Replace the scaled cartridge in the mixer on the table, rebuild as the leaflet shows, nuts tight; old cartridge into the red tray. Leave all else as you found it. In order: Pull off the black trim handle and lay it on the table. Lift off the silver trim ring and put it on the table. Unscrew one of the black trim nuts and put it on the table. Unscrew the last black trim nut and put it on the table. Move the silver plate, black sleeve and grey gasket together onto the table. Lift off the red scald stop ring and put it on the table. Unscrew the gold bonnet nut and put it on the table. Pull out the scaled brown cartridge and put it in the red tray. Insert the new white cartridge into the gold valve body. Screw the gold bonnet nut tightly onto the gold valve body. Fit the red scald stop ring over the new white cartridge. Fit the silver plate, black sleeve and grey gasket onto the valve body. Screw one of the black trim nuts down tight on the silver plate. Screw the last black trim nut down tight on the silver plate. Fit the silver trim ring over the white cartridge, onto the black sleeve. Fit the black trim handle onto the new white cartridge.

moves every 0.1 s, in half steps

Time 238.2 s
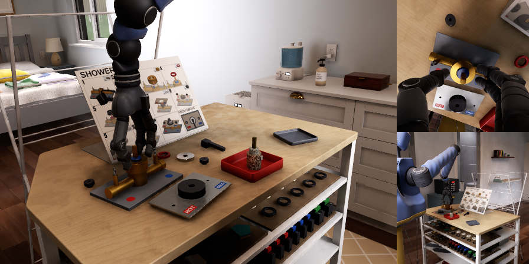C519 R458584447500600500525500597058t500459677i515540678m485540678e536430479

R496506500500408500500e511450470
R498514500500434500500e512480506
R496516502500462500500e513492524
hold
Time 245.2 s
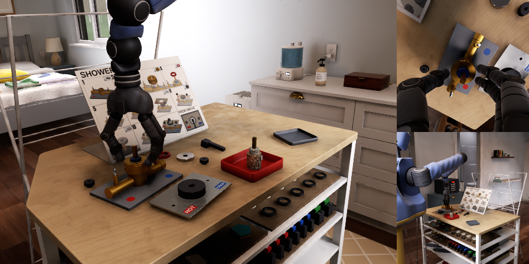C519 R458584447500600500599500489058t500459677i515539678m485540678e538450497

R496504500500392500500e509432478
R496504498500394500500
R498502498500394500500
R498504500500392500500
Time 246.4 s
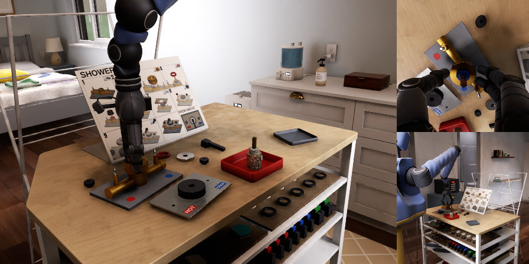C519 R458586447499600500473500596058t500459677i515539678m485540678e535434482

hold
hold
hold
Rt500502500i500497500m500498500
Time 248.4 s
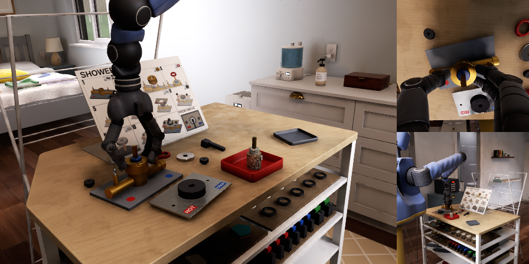C519 R458586447500600500583500556050t500463676i515535678m485535678e537450496

R496504500500608500500
R496504500498608500500e517520535
R496504500500606500500
R496504500500602500500
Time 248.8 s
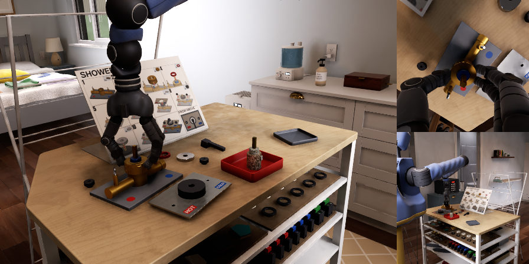C519 R458587447500600500598500481050t500463677i515535678m485535678e538459501

R496504500500602500500
R498504500500602500500
R498504500500602500500e513518524
R498504500500602500500
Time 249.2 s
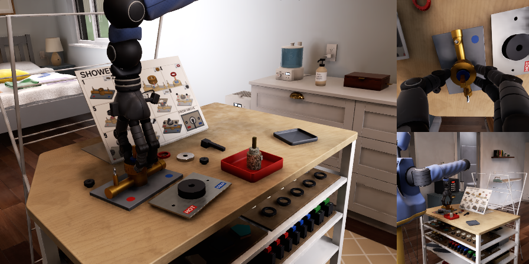C519 R458587447500600500558500419049t500463677i515535678m485535678e539467505

R498504500500602500500
R498504500500602500500e513512520
R498504500500604500500
R498504500500602500500
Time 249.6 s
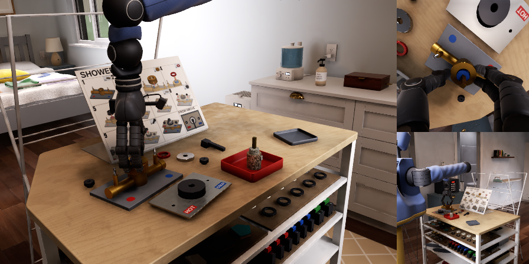C519 R458587447500600500487500401049t500463677i515535678m485535678e540474507

R498504500500602500500
R498504500500602500500e511512516
R498504500500602500500
R498504498500600500500
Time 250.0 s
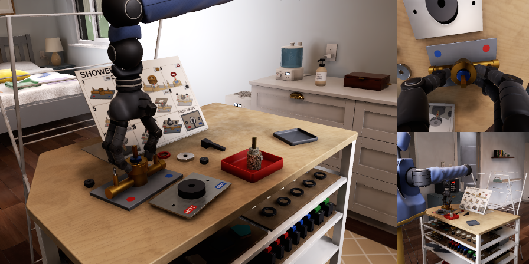C519 R459587447500600501423500437049t500463676i515535678m485536678e541481509

R496504498498598500500
R496504500498594500500
R496504500500590500500e508486512
R496504500500566500500
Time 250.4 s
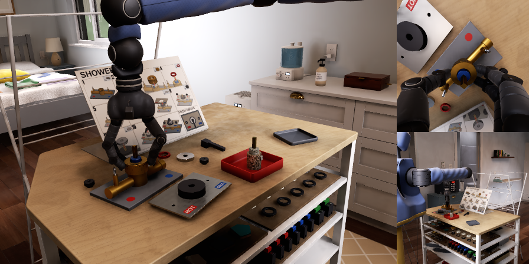C519 R459587447500600500400500501049t500463677i515535678m485535678e541486509

R496504500500530500500
R496504500
hold
Rt500519495m500485497
Rt500509498i500493499m500493499
R496504498500498500500t500499500i500501500m500501500
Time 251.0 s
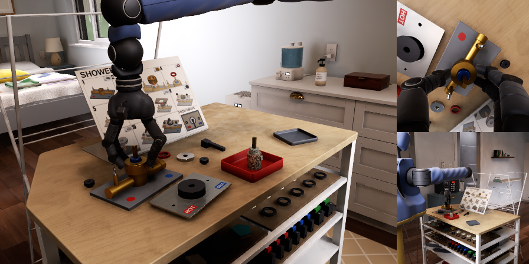C519 R459587447500600500401500514050t500463677i515535678m485536678e541485509

R496502498500492500500t500498500i500502500m500502500e504450506
R496500498500484498500t500497500i500503500m500503500e506448508
R496496498500474500500t500497500i500503500m500503500e510470512
R498498500500466498500m500502500
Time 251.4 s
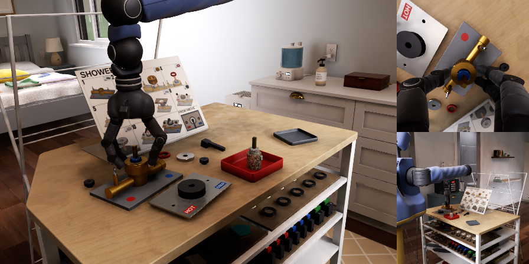C519 R459586447500600500400500506055t500460677i515538678m485538678e541481509

R494490502500446500500
R496500500500420500500
R496504498500404500500e506454504
R494504498502398498500
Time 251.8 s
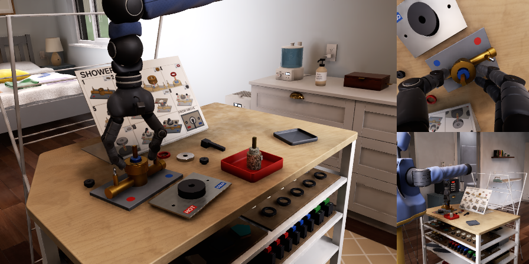C519 R459585447499600500412499452058t500459677i515540678m485539678e540476508

R496504500502398498500m500501500
R496506500500398498500
R494504500500398500500e510450506
R496504500500398500500
